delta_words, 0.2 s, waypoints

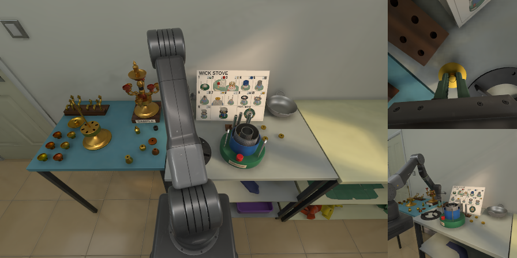R -58 744 716, 0 100 0, 82 0 -58, 15. Base. Head 0 48. Camera 1575, 0 75 67, 100 0 0

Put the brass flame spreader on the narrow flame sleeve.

R right 30 up 30 near 20 tipaway 0 close 5 B500500500 E500499
